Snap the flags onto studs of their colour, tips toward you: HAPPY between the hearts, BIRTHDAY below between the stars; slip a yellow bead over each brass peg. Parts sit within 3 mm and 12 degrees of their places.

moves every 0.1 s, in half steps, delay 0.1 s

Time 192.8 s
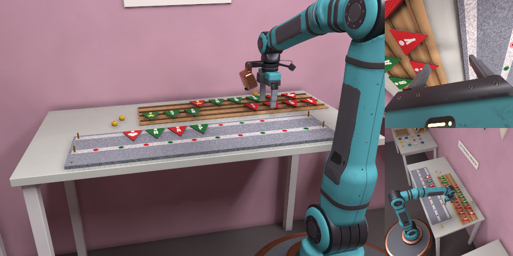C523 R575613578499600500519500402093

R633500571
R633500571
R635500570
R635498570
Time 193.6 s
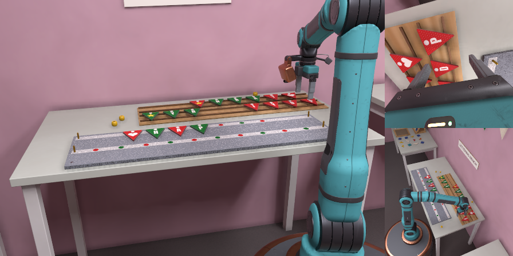C523 R620614602499600500521500402093

R557512530
hold
R509502504
hold
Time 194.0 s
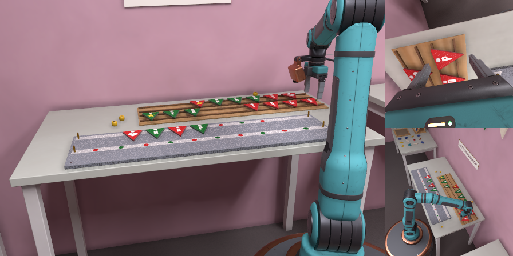C523 R627616606500600500521500402093

hold
hold
hold
R497498497
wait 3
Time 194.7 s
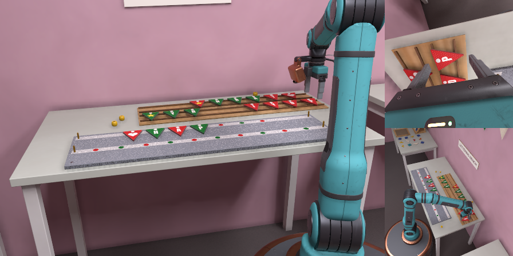C523 R627616606500600500521500402093

R498514498
R498532498
R498542498
R500536500
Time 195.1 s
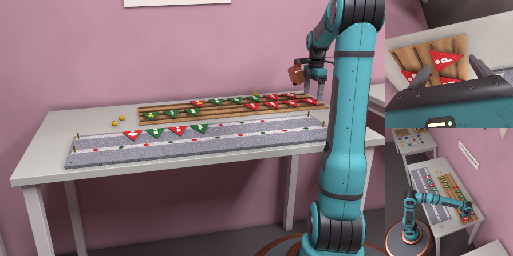C523 R627619606500600500521500402093

R498522498
hold
R498502498
R500498498500500500460
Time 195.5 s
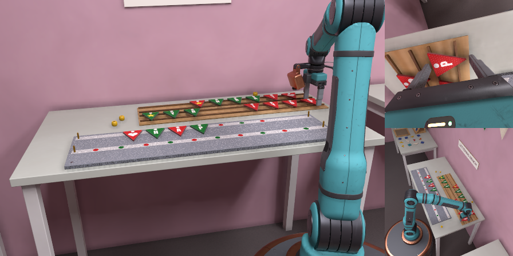C523 R627623606500600500521500402093

R500498498500500500460
R500498498500500500460
R498498498502500500490
R498494498502500500490
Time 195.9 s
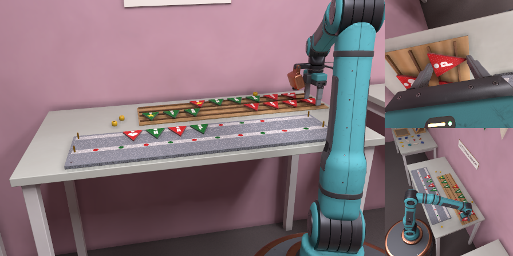C523 R627623606500600500521500402082

R497478497500500500490
R491458494
R464446476
R433446457
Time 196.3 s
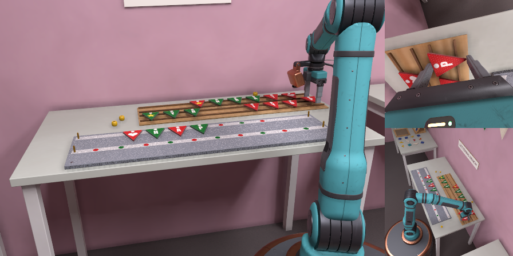C523 R626619606500600500521500402082

R405458439
R388476429
R381488424500502500500
R378496421
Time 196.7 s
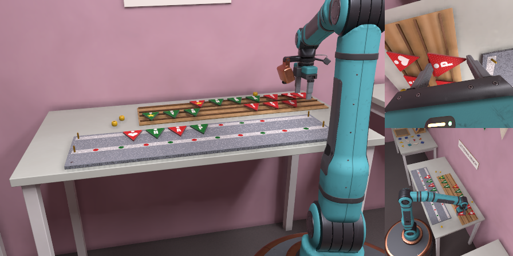C523 R609614595501600500521500402082

R378498421
R377498422
R378498420
R377498420500502502500
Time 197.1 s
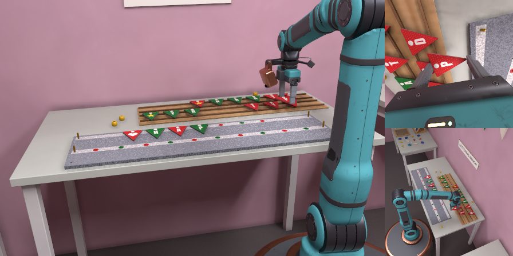C523 R592614584501600500520500402082

R377498420
R377498422
R379498423
R379498421
